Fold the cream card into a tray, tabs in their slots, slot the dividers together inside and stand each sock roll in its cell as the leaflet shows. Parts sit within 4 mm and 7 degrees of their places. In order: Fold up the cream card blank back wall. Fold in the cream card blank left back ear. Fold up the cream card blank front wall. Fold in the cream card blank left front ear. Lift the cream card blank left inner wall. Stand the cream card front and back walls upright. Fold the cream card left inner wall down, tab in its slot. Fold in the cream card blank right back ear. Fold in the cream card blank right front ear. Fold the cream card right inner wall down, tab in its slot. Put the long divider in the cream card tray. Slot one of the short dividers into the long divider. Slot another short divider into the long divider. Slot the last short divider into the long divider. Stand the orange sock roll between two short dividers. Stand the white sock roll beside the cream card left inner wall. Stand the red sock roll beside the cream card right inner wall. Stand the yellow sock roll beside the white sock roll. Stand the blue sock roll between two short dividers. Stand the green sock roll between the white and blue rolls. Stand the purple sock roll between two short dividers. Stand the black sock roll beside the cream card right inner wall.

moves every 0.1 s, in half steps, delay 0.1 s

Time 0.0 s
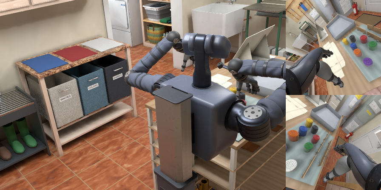C527 R616689596500600500578500563096t515488623i521606624m504606625r487607622l472604602e657634526 L557670661500600500422500437096t515512623i521394624m504394625r487393622l472396602e476672639

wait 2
R496502498500500504500
R490506495499502510500
R487510493499504518500e507506493
R481514490496504524500e509506489
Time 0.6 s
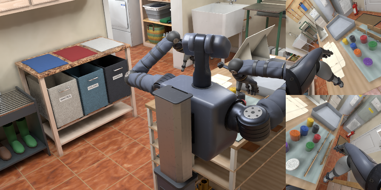C527 R614689596495600500578504562096t515488623i521606624m504606625r487607622l472604602e657635526 L557670661500600500422500437096t515512623i521394624m504394625r487393622l472396602e476672639

R473516486495506532500e513512485
R465516483495508538500e515516483
R459512483494512546500e518518479
R453508482494514552500e518520477
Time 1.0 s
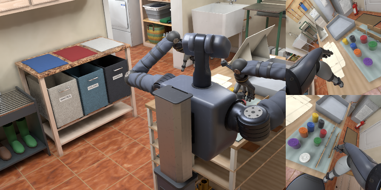C527 R607693593471596497578525558096t515488623i521606624m504606625r487607622l472604602e659638523 L557670661500600500422500437096t515512623i521394624m504394625r487393622l472396602e476672639

R447502482493518558500e520524474
R443492479491522563500e521522470
R441478481490526571500e523528464
R443464485488530577500e521532464
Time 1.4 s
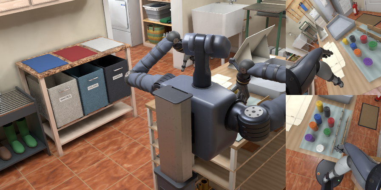C527 R594691589433574500566560545096t515488623i521606624m504606625r487607622l472604602e663642518 L557670661500600500422500437096t515512623i521394624m504394625r487393622l472396602e476672639

R449450490485534581500e521534460
R460434497483538585500e520534457
R474420504481542589500e520536451
R493410511476548592500e518534447
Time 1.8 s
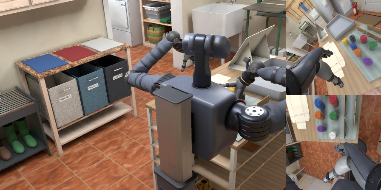C527 R583678589404524518528593524096t515488623i521606624m504606625r487607622l472604602e668649510 L557670661500600500422500437096t515512623i521394624m504394625r487393622l472396602e476672639

R514404521472550596500e516540447
R540402527470552598500e515540445
R569408534466554600500e513538439
R595420536464556601500e509538439
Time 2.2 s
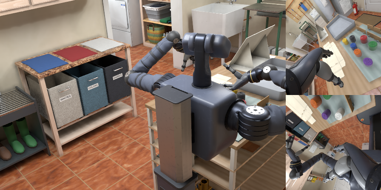C527 R588655595422467553464593505096t515488623i521606624m504606625r487607622l472604602e671656499 L557670661500600500423500437096t515512623i521394624m504394625r487393622l472396602e476672639

R619436536460558601500e505540440
R640458529457556603500e503534436
R653482522457556603500e501530434
R658506511458556601500e497528438
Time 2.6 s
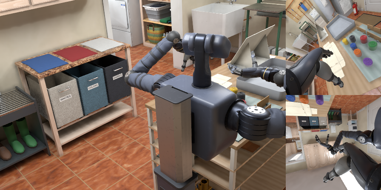C527 R617643603485453587412546510096t515488623i521606624m504606625r487607622l472604602e672662486 L557670661500600500422500437096t515512623i521394624m504394625r487393622l472396602e476672639

R655524499458554599500
R644536486458552595500
R627544472461550589500e494504447
R606548460463548583500e494502451
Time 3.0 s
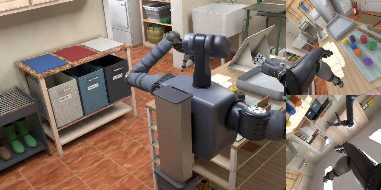C527 R651650602543492590410487542096t515488623i521606624m504606625r487607622l472604602e671666473 L557670661500600500422500437096t515512623i521394624m504394625r487393622l472396602e476672639

R584554451463544579500e491502459
R565556443462540575500e491498461
R545560437462536571500
R528562432462534567500
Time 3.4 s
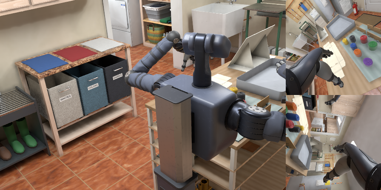C527 R668664590557545568445460573096t515488623i521606624m504606625r487607622l472604602e670666464 L557670661500600500423500437096t515512623i521394624m504394625r487393622l472396602e476672639

R514558429463532561500e493492467
R500556428463528555500
R490550429466524551500
R484540430468522548500 L500498500
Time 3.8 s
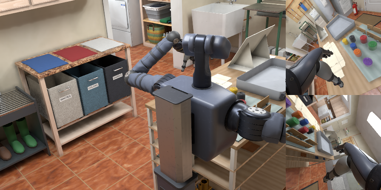C527 R669678574541582540481465592096t515488623i521606624m504606625r487607622l472604602e668664456 L557670661500600500422500437096t515512623i521394624m504394625r487393622l472396602e476672639

R477536432469520542500
R475530438471516536500e492498479
R474524444473514532500e493500483
R474518450476512528500e495498488
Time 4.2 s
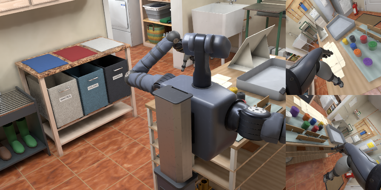C527 R663685559518597517502483598096t515488623i521606624m504606625r487607622l472604602e666662451 L557670661500600500423500437096t515512623i521394624m504394625r487393622l472396602e476672639

R478514456480508522500
R481508466485506517500
R486506475487504513500
R491504483491504509500
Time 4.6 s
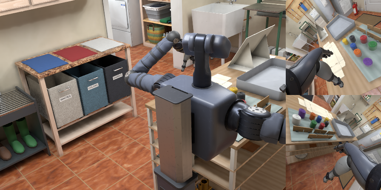C527 R658688550503600503510497599096t515488623i521606624m504606625r487607622l472604602e664662448 L557670661500600500422500437096t515512623i521394624m504394625r487393622l472396602e476672639

R495502492
hold
hold
hold
B499500501
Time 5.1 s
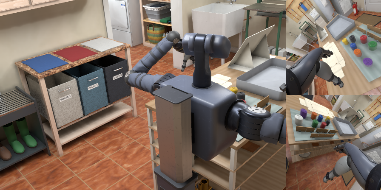C527 R657689548500600500511500599096t515488623i521606624m504606625r487607622l472604602e664661447 L557670661500600500422500437096t515512623i521394624m504394625r487393622l472396602e476672639

B497500507
B493500517
B488500529
L494498500 B483499539
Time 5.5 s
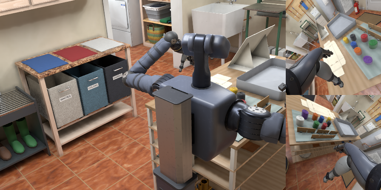C527 R655689550500600500508500600096t515488623i521606624m504606625r487607622l472604602e664661449 L551670661500600500424500434096t515512623i521394624m504394625r487393622l472396602e472672637

R496498500 B479499548
B475499555
L498500498 B472498562
B469498570
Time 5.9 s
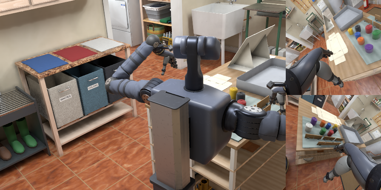C527 R641689560500600500493500600096t515488623i521606624m504606625r487607622l472604602e666661460 L523670654500600500435500424096t515512623i521394624m504394625r487393622l472396602e450672621

R498498500 L496500498 B467498574
B466498577
B465497581
B464497582
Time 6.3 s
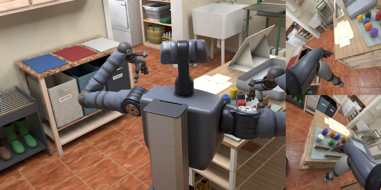C527 R618689572500600500471500596096t515488623i521606624m504606625r487607622l472604602e665661479 L482670636500600500453500411096t515512623i521394624m504394625r487393622l472396602e420673589

R500500500500498500500 L500498498 B463497580
R500500498 B464497578
R500500498500500500500 B466497577
B468498572
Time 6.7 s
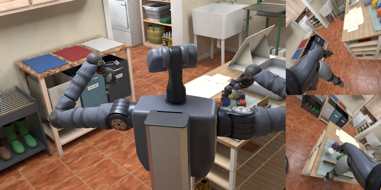C527 R592689578500600500448500586096t515488623i521606624m504606625r487607622l472604602e660661499 L444670607500600500476500403096t515512623i521394624m504394625r487393622l472396602e395673547

B470498566
R504500500 B473498560
B476498554
L502500502 B480499543
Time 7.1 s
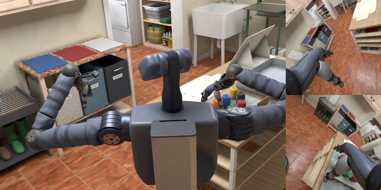C527 R570689578500600500433500574096t515488623i521606624m504606625r487607622l472604602e651661515 L419670578500600500495500400096t515512623i521394624m504394625r487393622l472396602e383673508

B484499534
R504502502 L504500504 B489499525
B494499516
R504502500 L504500504 B499499507
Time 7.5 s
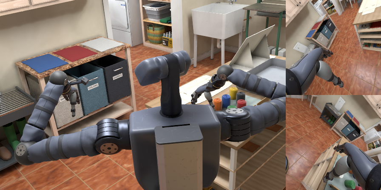C527 R560689576500600500426500568096t515488623i521606624m504606625r487607622l472604602e646661522 L410670563500600500505500400096t515512623i521394624m504394625r487393622l472396602e380672486

B504499505
B510500508
B517500515
B524500520
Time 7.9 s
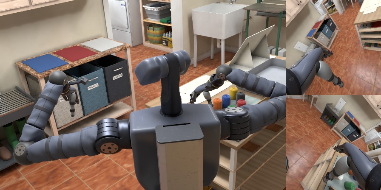C527 R558689580500600500425500566096t515488623i521606624m504606625r487607622l472604602e645661528 L408670564500600500507500400096t515512623i521394624m504394625r487393622l472396602e379672485

R496500504 L496502504 B531500525
L498502502 B537501531
B542501535
B547502538
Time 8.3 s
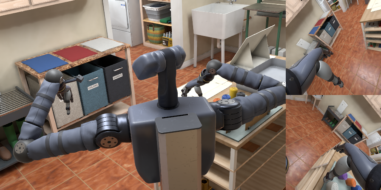C527 R549689595500600500421500561096t515488623i521606624m504606625r487607622l472604602e640661545 L401670570500600500513500401096t515512623i521394624m504394625r487393622l472396602e377672489

B553502541
R498502502 B558502544
R498502504 B562503546
L498502502 B565503550
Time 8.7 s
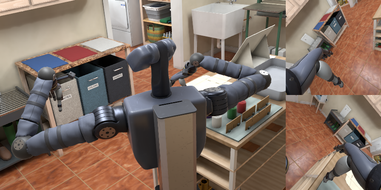C527 R532689621500600500414500552096t515488623i521606624m504606625r487607622l472604602e628661580 L387670578500600500524500403096t515512623i521394624m504394625r487393622l472396602e373672495

B568504551
B570504552
B573504553
B574504552
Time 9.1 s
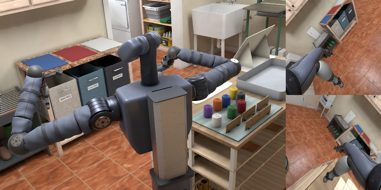C527 R504689650500600500407500538096t515488623i521606624m504606625r487607622l472604602e606661624 L368670586500600500539500408096t515512623i521394624m504394625r487393622l472396602e367672501

B575504553
R498500500 B575504554
B575504553
B573504552
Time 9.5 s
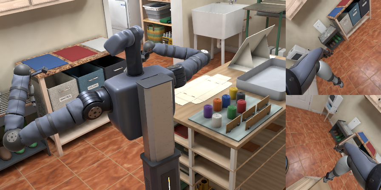C527 R470689678500600500403500523096t515488623i521606624m504606625r487607622l472604602e576661667 L346670592500600500553500415096t515512623i521394624m504394625r487393622l472396602e359672508

B571504550
B569504548
B566504546
B563503543
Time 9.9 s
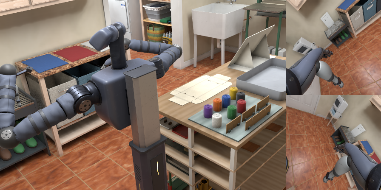C527 R434689698500600500400500507096t515488623i521606624m504606625r487607622l472604602e539661704 L324670594500600500565500424096t515512623i521394624m504394625r487393622l472396602e350672513

B559503540
B555503537
B549502535
B544502529
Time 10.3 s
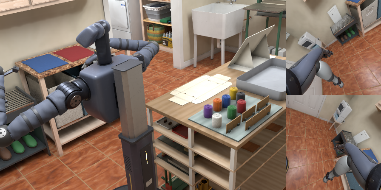C527 R403689710500600500400500495096t515488623i521606624m504606625r487607622l472604602e506661730 L307670594500600500574500433096t515512623i521394624m504394625r487393622l472396602e342672517

L502498498 B538502526
R504498498 B532502523
B526501517
R504498498 L504498500 B520501511
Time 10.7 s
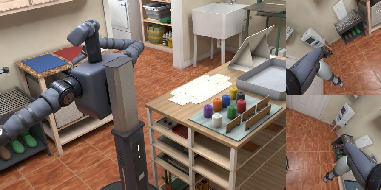C527 R381689716500600500401500487096t515488623i521606624m504606625r487607622l472604602e478661747 L295670592500600500580500439096t515512623i521394624m504394625r487393622l472396602e336672519

B513501507
B506501504
B503501499
B506501493
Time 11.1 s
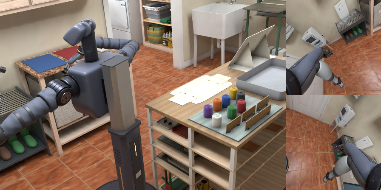C527 R378689718500600500401500486096t515488623i521606624m504606625r487607622l472604602e474661749 L292670594500600500580500440096t515512623i521394624m504394625r487393622l472396602e334672520

B513501484
B519500473
R495504508 L493504507 B525500462
B531499453
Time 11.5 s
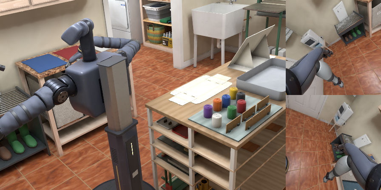C527 R378689724500600500400500490096t515488623i521606624m504606625r487607622l472604602e475661751 L287670604500600500577500437096t515512623i521394624m504394625r487393622l472396602e327672526

R504500502500502500500 B536499443
B541498435
L500500504 B545497429
B549496423
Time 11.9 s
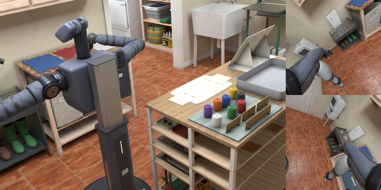C527 R384688742500600501400500506096t515488623i521606624m504606625r487607622l472604602e482661754 L275670636500600500567500426096t515512623i521394624m504394625r487393622l472396602e305672552

L500500506 B553496420
B557495418
B559494414
B560494412
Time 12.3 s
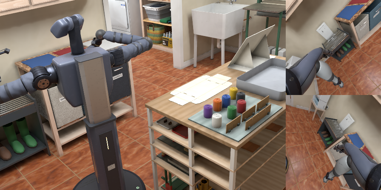C527 R397689766500600500404500529096t515488623i521606624m504606625r487607622l472604602e496661755 L267670688500600500548500413096t515512623i521394624m504394625r487393622l472396602e278671597

B561494414
R504500500 B561494414
B561494415
B560494418
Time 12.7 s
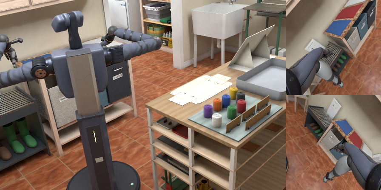C527 R419689789500600500415500552096t515488623i521606624m504606625r487607622l472604602e511661753 L273670747500600500524500403096t515512623i521394624m504394625r487393622l472396602e260671656

B559494421
B557494424
B554495429
B550496435
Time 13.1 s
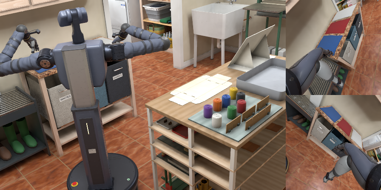C527 R444689806500600500430500571096t515488623i521606624m504606625r487607622l472604602e525661748 L292670800500600500500500400096t515512623i521394624m504394625r487393622l472396602e258671715

L500498496 B546496440
B541496444
B536497451
L500498496 B531497461
